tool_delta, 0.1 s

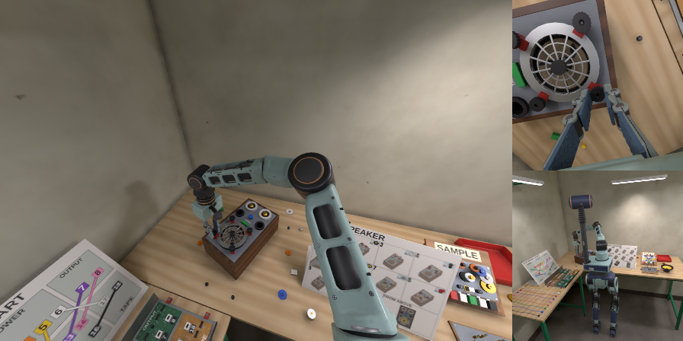R -179 616 447, 0 100 0, -57 0 -82, 23. Base. Head 17 35. Camera 1575, 0 57 82, 100 0 0

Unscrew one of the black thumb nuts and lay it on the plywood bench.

R500503487500500509491 B500500500
